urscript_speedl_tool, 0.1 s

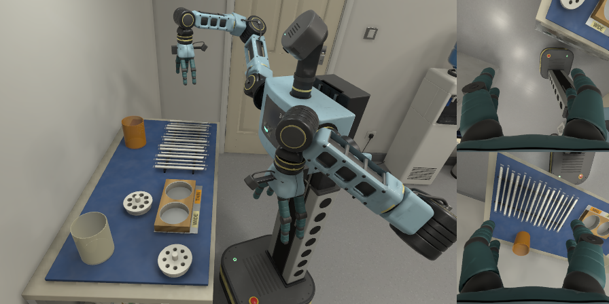R -149 438 1138, 0 100 0, 36 0 -93, 112, tips 19 -66 131, 19 66 131, -19 66 131, -19 -66 131. L 142 472 434, 0 100 0, -37 0 93, 112, tips 19 66 131, 19 -66 131, -19 -66 131, -19 66 131. Base. Camera 795, 4 58 81, 100 -7 0

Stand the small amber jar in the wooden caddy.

speedl(in_tool([-0.039, -0.119, 0.045, -0.40, -0.23, 0.57]), a=5) # right
rq_move(0) # right
set_thumb([0.000, 0.000, 0.000]) # right
set_index([0.000, 0.000, 0.000]) # right
set_middle([0.000, 0.000, 0.000]) # right
set_ring([0.000, 0.000, 0.000]) # right
speedl(in_tool([0.001, -0.005, 0.002, 0.00, 0.00, 0.00]), a=5) # left
rq_move(0) # left
set_thumb([0.000, 0.000, 0.000]) # left
set_index([0.000, 0.000, 0.000]) # left
set_middle([0.000, 0.000, 0.000]) # left
set_ring([0.000, 0.000, 0.000]) # left
set_base([0.000, 0.000, 0.00])
